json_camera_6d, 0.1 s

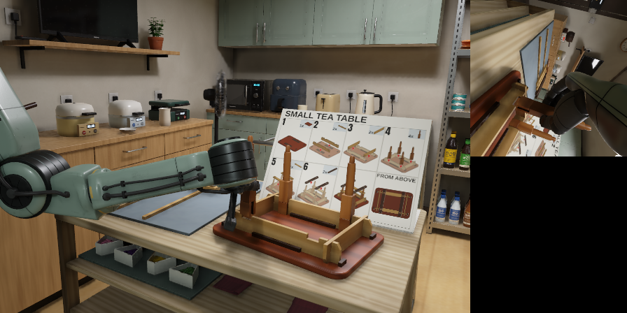R 25 60 863, 56 24 79, -77 -19 60, 21, tips 20 35 148, 31 75 150, 8 76 150, -13 52 68. Base. Camera 381, 2 -98 -22
{"arm": {"position": [0.025, 0.060, 0.863], "rotation": [-0.295, 0.953, -0.075, -0.774, -0.192, 0.604], "gripper": 0.021, "thumb": [0.020, 0.035, 0.148], "index": [0.031, 0.075, 0.150], "middle": [0.008, 0.076, 0.150], "ring": [-0.013, 0.052, 0.068]}, "base": [0.000, 0.000, 0.000]}

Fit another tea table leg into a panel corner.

{"arm": {"position": [0.023, 0.072, 0.865], "rotation": [-0.295, 0.952, -0.075, -0.773, -0.193, 0.604], "gripper": 0.006, "thumb": [0.021, 0.050, 0.144], "index": [0.030, 0.067, 0.147], "middle": [0.008, 0.069, 0.147], "ring": [-0.013, 0.052, 0.068]}, "base": [0.000, 0.000, 0.000]}
